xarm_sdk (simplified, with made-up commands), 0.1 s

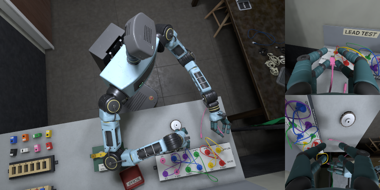R 487 -145 216, 34 33 -88, -70 71 0, 29, tips 19 -23 131, 19 23 131, -19 23 131, -19 -24 131. L 662 11 192, 80 -55 -24, -56 -83 3, 23, tips 19 20 131, 19 -19 131, -19 -13 131, -19 14 131. Base. Camera 290 -283 1209, -14 21 -97, 83 56 0
right.set_servo_cartesian([487.2, -144.8, 215.8, -180.0, 28.2, -135.2])
right.set_gripper_position(224)
right.move_thumb(18.5, -22.9, 131.1)
right.move_index(18.6, 22.8, 131.0)
right.move_middle(-18.6, 23.1, 130.6)
right.move_ring(-18.6, -23.7, 130.6)
left.set_servo_cartesian([661.6, 11.3, 192.1, 173.7, -75.9, -28.2])
left.set_gripper_position(177)
left.move_thumb(18.6, 20.0, 131.1)
left.move_index(18.6, -19.4, 130.9)
left.move_middle(-18.6, -13.1, 130.8)
left.move_ring(-18.6, 13.6, 131.0)
base.move(0.0, 0.0, 0.0)

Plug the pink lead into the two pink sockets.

right.set_servo_cartesian([487.4, -145.0, 215.7, -179.9, 28.1, -135.2])
right.set_gripper_position(227)
right.move_thumb(18.5, -22.6, 131.1)
right.move_index(18.6, 23.4, 130.9)
right.move_middle(-18.6, 23.6, 130.7)
right.move_ring(-18.6, -23.6, 130.6)
left.set_servo_cartesian([645.2, 9.6, 271.2, 171.1, -74.9, -27.2])
left.set_gripper_position(179)
left.move_thumb(18.6, 19.5, 131.1)
left.move_index(18.6, -19.7, 131.0)
left.move_middle(-18.6, 3.1, 123.2)
left.move_ring(-18.6, -3.0, 123.4)
base.move(0.2, 0.1, 0.0)
